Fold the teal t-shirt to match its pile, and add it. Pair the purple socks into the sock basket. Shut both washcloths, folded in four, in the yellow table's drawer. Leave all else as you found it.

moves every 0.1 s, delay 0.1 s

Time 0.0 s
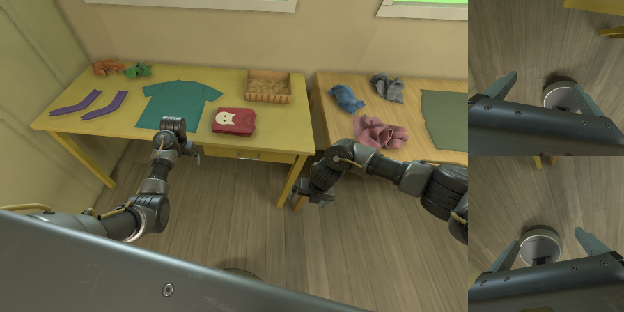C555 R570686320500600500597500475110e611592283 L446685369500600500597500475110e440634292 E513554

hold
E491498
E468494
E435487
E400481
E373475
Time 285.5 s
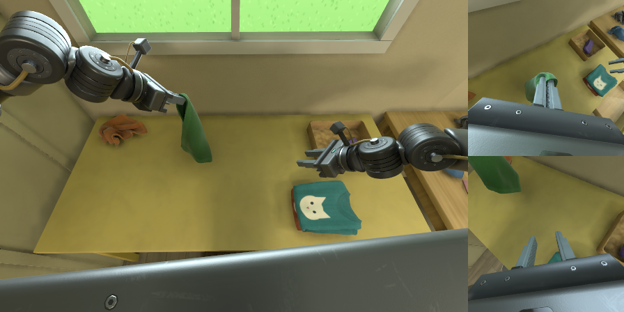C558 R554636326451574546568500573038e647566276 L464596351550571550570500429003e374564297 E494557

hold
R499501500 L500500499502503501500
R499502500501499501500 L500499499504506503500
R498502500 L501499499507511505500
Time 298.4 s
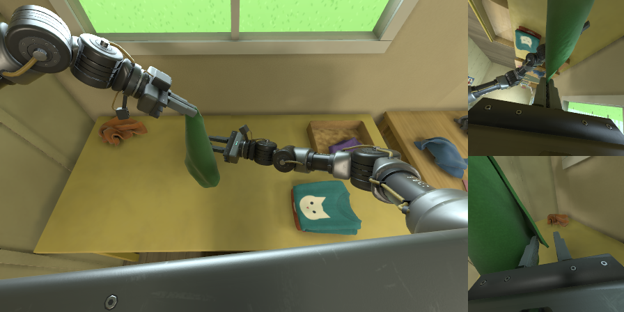C558 R475650354405511530530500595030e588612303 L474594336574567506487507599003e373558298 E494557

hold
hold
R500499499500500500492
R499500498500500500487
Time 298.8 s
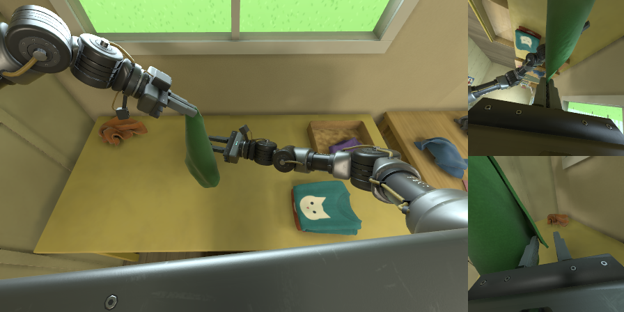C558 R475650354405511530530500595030e588611303 L475594336574567505487507599003e373558298 E494557

R498500497
R498500497500500500489
R499499497
R499500497500500500496
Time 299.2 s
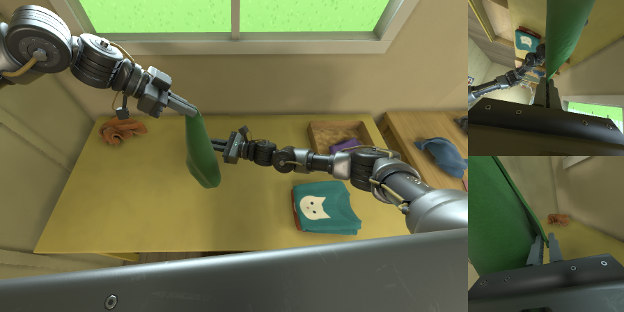C558 R474650353405511530530500595011e588612302 L475594336574567505487507599003e373558297 E494557

R499500497
R499500497500500500495
R499500498e500498502
R499500498
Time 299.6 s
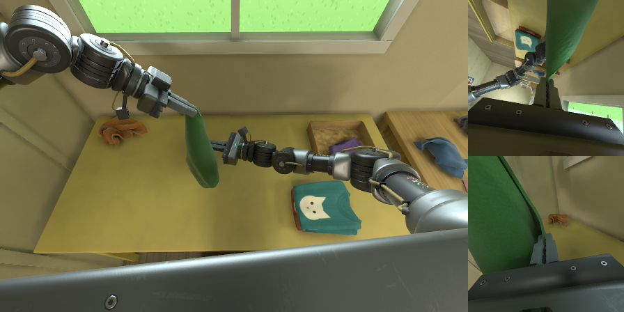C558 R474650352405511530530500595003e588612302 L475594336574567506487507599003e373558298 E494557

hold
hold
hold
hold
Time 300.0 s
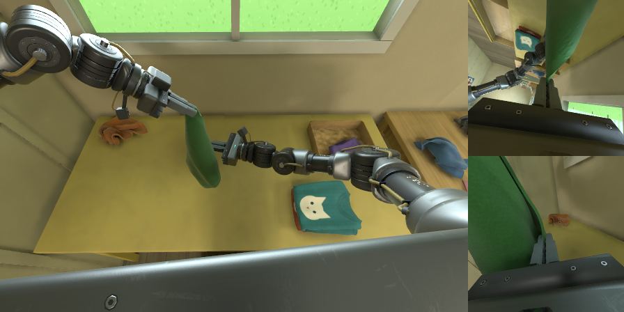C558 R473650351405511530530500595003e588611303 L475594336574567505487507599003e373558298 E494557

hold
hold
hold
hold
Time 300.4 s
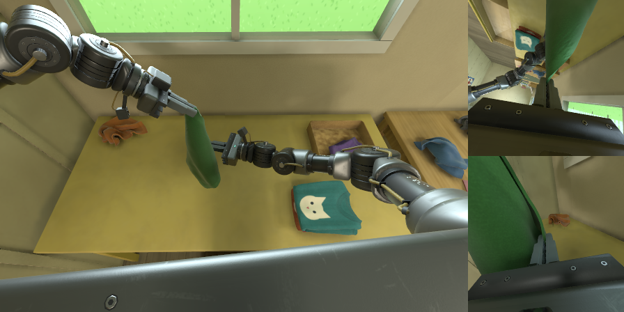C558 R473650351405511530530500595003e588611303 L475594336574567506487507599003e373558298 E494557

hold
hold
hold
hold
R503499501500498498500 L499501499502502501500
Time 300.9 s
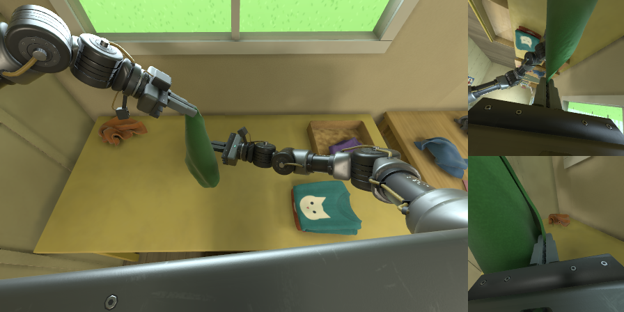C558 R473650351405511530530500595003e588611303 L475594336574567506487507599003e373558298 E494557

R508498503500496496500 L498502498504504501500
R513497505500494493500 L497503497506507502500
R517497506499492491500 L496504496508509502500
R518496507499491489500 L496505495509510503500
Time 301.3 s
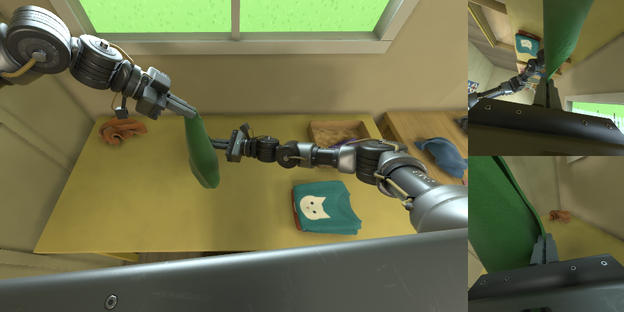C558 R477649353405517525525498597003e591608305 L474595335573568505493500600003e373558297 E494557

R518496507499491489500 L496506495509510503500
R517495506499491489500 L496506495509511503500
R517495505499490489500 L495506495509511503500
R516493505499490489500 L495507495509510503500
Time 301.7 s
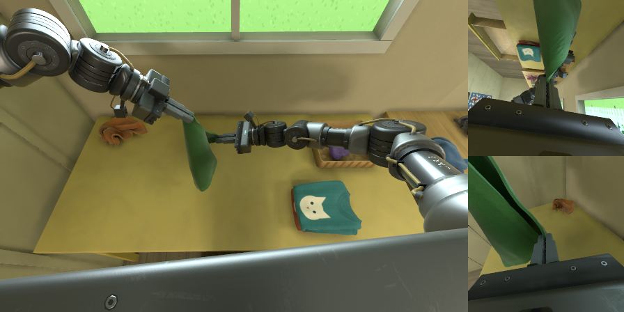C558 R484647355406532513513497599003e595596311 L472597333571570503508488599003e372557297 E494557

R515493505499491489500 L496507495509510503500
R513493504499491490500 L497508494509510502500
R512493503500491490500 L497508494509510502500
R511492502500491489500 L496509494509510503500
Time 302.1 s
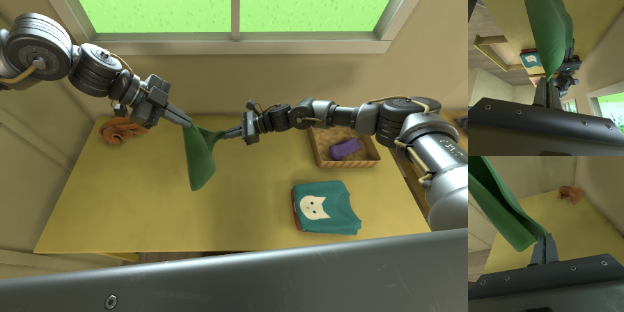C558 R490645357411545500499498600003e595585317 L470600331569572502522476594003e371557296 E494557

R510491501499491489500 L496508495509510503500
R509491501500491490500 L497508495508509503500
R507492500501490490500 L497508495507508502500
R506493500503490490500 L498508495506507502500
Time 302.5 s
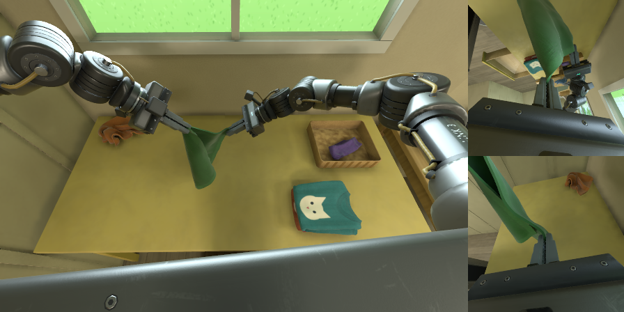C558 R494641358419557490487499599003e593574322 L469604329567575502535466587003e370557296 E494557

R505492500504490491500e486472509 L498508495505507502500
R506493500504490491500e485474509 L498508495504506502500
R506492500504490491500e484473508 L498508495504506501500
R506491499505490491500 L498508496504506501500
